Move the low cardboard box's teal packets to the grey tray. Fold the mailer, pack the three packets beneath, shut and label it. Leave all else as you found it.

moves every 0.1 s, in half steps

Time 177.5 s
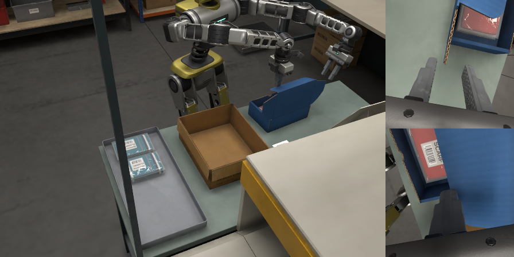C541 R592746607501600500547500412000e523674593 L651743622463591480452500588034e629697691

R514544475
R517534471
R515526472
R512518476
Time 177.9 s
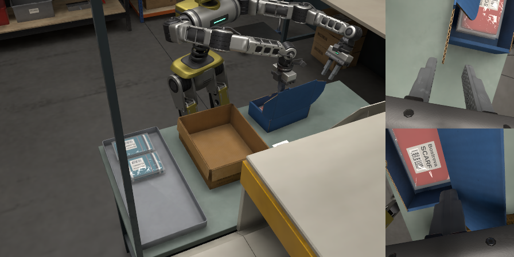C541 R596752601501600500547500412000e525681593 L651743622463591480452500588034e629697691

R509512482
R504506491
R496498505
R486482525e491472500
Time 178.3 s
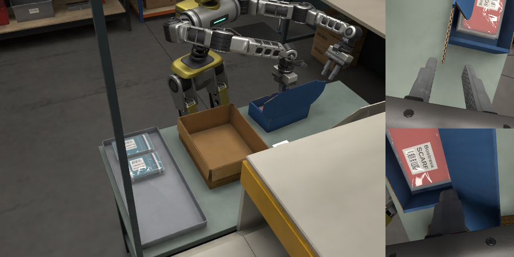C541 R596752601501600500547500412000e526682593 L651743622463591480452500588034e629697691

R477464539
R478444541
R470432529
R448432509502500499500
